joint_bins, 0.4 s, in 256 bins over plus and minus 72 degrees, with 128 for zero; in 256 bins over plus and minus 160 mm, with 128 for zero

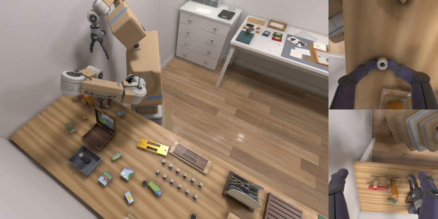R joints 153 28 -105 120 -62 45 44, 309 -141 244, 11 17 -98, -85 53 0, 126, tips 0 -74 146, 0 74 147. L joints 122 13 -116 131 -58 9 90, 277 144 16, 0 0 -100, 41 91 0, 19, tips 0 17 146, 0 -19 147. Torso joints 383. Base. Camera -61 854 945, -6 -58 -81, -100 7 3

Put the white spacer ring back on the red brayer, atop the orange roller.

128 128 128 128 128 128 128 255 128 128 128 128 128 128 129 129 129 128 128 130 129 2 128 122 125 128 137 124 128 128 128 128
